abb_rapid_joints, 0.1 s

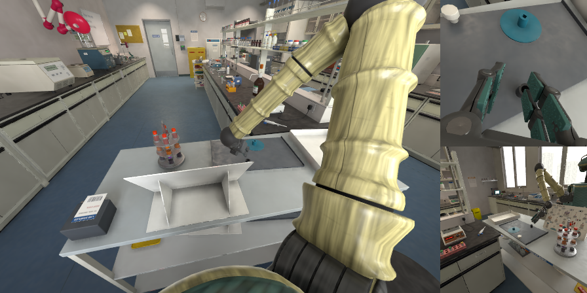R joints 160 37 -7 133 -111 -59 -41, 560 -537 113, 24 -62 -75, -93 -37 0, 38. Torso joints 593. Base. Head -37 36. Camera 120 -53 607, 65 -49 -59, -60 -80 0
MoveAbsJ [160.1,37.2,-7.1,133.1,-111.5,-59.3,-41.4], vmax, fine, tool0;
g_MoveTo 38.2;
Set_torso [592.7];
Set_base [0.0,0.0,0.0];
Set_head [-37.0,35.9];

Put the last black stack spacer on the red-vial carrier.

MoveAbsJ [159.5,39.1,-10.8,134.1,-117.7,-60.2,-37.9], vmax, fine, tool0;
Set_base [0.1,0.0,0.0];
